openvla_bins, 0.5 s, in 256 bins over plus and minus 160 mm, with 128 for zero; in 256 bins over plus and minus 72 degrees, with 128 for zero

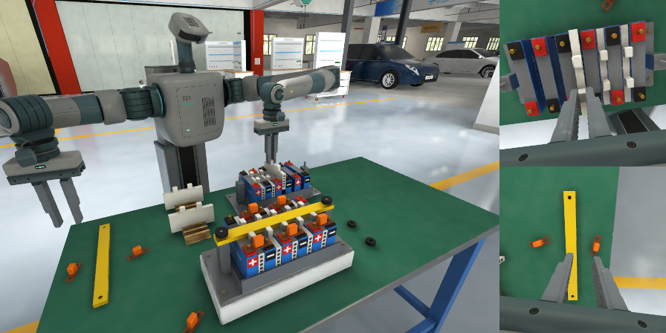R -445 129 595, 2 91 42, -95 15 -28, 32. L 85 -25 971, 2 91 42, -91 19 -38, 12. Base. Camera 538, -2 -91 -42

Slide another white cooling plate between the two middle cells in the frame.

128 128 128 128 128 128 63 129 147 136 128 128 128 0 128 128 128
